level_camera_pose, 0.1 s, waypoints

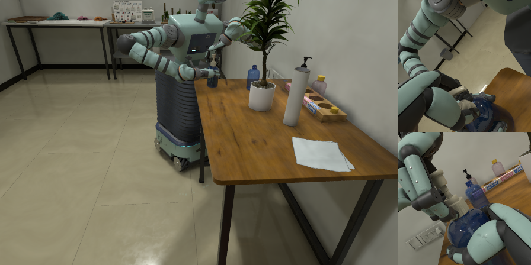R 90 379 1322, 42 21 88, 90 -1 -43, 31, tips 17 18 102, 15 63 102, 5 60 106. L 81 327 1307, -1 100 0, 100 1 -5, 14, tips 17 -26 103, 19 -50 103, 7 -56 105. Base. Camera 1180, 1 49 87, 100 -2 0
R522595581542521588590499457031t500500500i500500500m500500500 L520582577499600500600501495014t500500500i500500500m500500500 B500500500

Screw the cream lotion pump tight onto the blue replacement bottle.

R522596581542521588590500457017t502545477i501470491m499481492 L521582576500600500599500485000t489472485i499510496m498516493
